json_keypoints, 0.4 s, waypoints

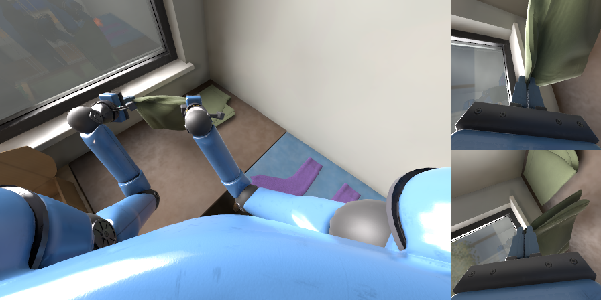R 576 112 297, 87 23 -45, -46 4 -88, 6. L 598 366 298, 88 -8 -47, -47 4 -88, 8. Base. Camera 97 -2 734, 50 -2 -87, -4 -100 0
{"right": {"points": [471.8, 85.3, 350.4, 581.8, 112.0, 308.5, 569.7, 112.9, 285.4]}, "left": {"points": [492.5, 376.3, 353.8, 591.7, 366.7, 285.6, 604.6, 365.7, 310.0]}, "base": [0.0, 0.0, 0.000]}

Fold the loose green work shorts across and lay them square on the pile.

{"right": {"points": [471.4, 84.8, 350.5, 581.4, 111.4, 308.5, 569.5, 112.3, 285.8]}, "left": {"points": [492.1, 376.0, 353.7, 591.9, 366.7, 286.5, 603.9, 365.8, 309.2]}}
